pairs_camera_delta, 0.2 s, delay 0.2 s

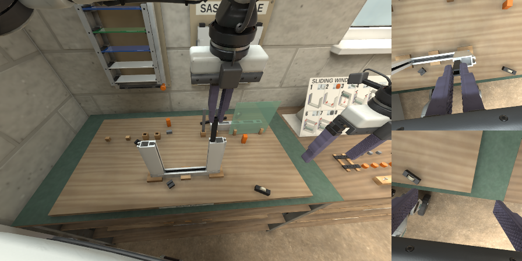R 389 73 400, 0 69 72, 100 -5 5, 128. L 54 -37 368, -1 58 81, 100 -5 5, 13. Base. Head 10 46. Camera 568, 0 -70 -72

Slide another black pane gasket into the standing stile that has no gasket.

R: position x=+0 y=+0 z=+0 | L: position x=+0 y=+44 z=+45 rotation rx=+0.0 ry=+0.1 rz=+0.0 grip=-13 | base forward=+0 left=+0 turn_left=+0.0 | head pan=-0.1 tilt=-0.1
